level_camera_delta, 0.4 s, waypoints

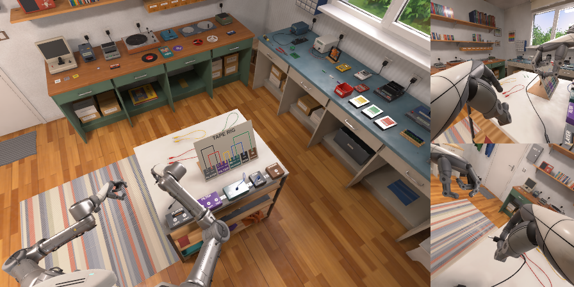R -330 1141 626, -20 98 -2, -75 -14 65, 0, tips 18 40 122, 19 61 123, 7 49 68, -11 46 60. L -500 1155 573, 67 70 25, -5 37 -93, 14, tips 16 -29 122, 18 -72 124, 7 -47 80, -11 -44 71. Base. Camera 1408, -1 79 61, 100 2 0

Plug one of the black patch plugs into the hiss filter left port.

R500467499538497491500t501513495i502487493m500500500r500499501 L500500500500500500499t500500500i500501500m500499501r500500500 B500500500
